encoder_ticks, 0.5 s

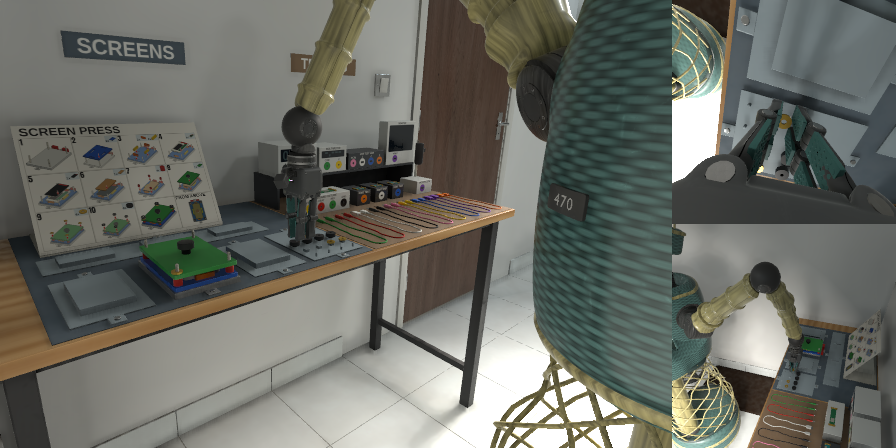R joints 157 40 -26 128 -61 -24 -18, 463 -531 49, 0 0 -100, 57 -82 0, 15. Torso joints 621. Base. Camera 487 412 349, -10 -95 -29, -99 10 3
3838,2500,1755,3500,1348,1771,1846,15,621,0,0,2048

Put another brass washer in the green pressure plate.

3747,2500,1946,3367,1440,1652,1842,12,621,0,0,2048
